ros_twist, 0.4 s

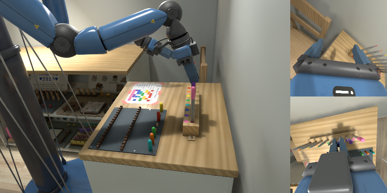R 667 -8 974, 34 0 -94, 0 -100 0, 11. L 550 310 950, 82 18 -54, 38 -88 29, 94. Base. Camera 676 -674 1273, -24 85 -48, 97 22 -9

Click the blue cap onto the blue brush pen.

right_twist: {linear: {x: 0.001, y: 0.000, z: -0.021}, angular: {x: 0.00, y: 0.00, z: 0.00}}
right_gripper: {position: 0.024}
left_twist: {linear: {x: 0.000, y: 0.000, z: 0.000}, angular: {x: 0.00, y: 0.00, z: 0.00}}
left_gripper: {position: 0.094}
cmd_vel: {linear: {x: 0.000, y: 0.000}, angular: {z: 0.000}}
